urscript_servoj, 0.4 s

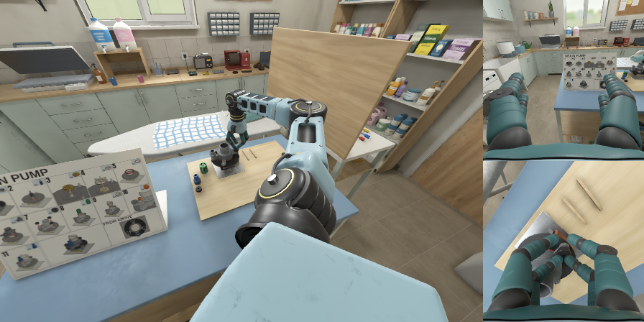R joints 48 92 -54 72 -87 84 -22, 366 -641 959, 0 0 -100, -100 -4 0, 11, tips 18 -14 131, 19 13 131, -19 9 129, -19 -9 129. L joints -7 28 63 131 109 -84 55, 369 363 1201, 78 -63 -7, -63 -77 -6, 112, tips 19 66 131, 19 -66 131, -19 -66 131, -19 66 131. Torso joints 715. Base. Head -65 42. Camera 85 -75 1422, 31 -67 -67, -91 -42 0
servoj([0.8339, 1.6083, -0.9464, 1.2509, -1.5118, 1.4664, -0.3902]) # right
rq_move(230) # right
set_thumb([0.018, -0.014, 0.131]) # right
set_index([0.019, 0.013, 0.131]) # right
set_middle([-0.019, 0.009, 0.129]) # right
set_ring([-0.019, -0.009, 0.129]) # right
servoj([-0.1228, 0.4809, 1.1053, 2.2829, 1.9044, -1.4701, 0.9662]) # left
rq_move(0) # left
set_thumb([0.019, 0.066, 0.131]) # left
set_index([0.019, -0.066, 0.131]) # left
set_middle([-0.019, -0.066, 0.131]) # left
set_ring([-0.019, 0.066, 0.131]) # left
set_torso([0.715])
set_base([0.000, 0.000, 0.0000])
set_head([-1.1411, 0.7358])

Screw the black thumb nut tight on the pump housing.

servoj([0.8568, 1.6996, -1.0410, 1.3653, -1.4517, 1.4081, 0.7312]) # right
rq_move(226) # right
set_index([0.019, 0.015, 0.131]) # right
set_middle([-0.019, 0.019, 0.132]) # right
set_ring([-0.019, -0.019, 0.133]) # right
servoj([-0.1210, 0.4856, 1.1039, 2.2849, 1.9035, -1.4676, 0.9723]) # left
set_torso([0.714])
set_base([0.000, 0.000, 0.0005])
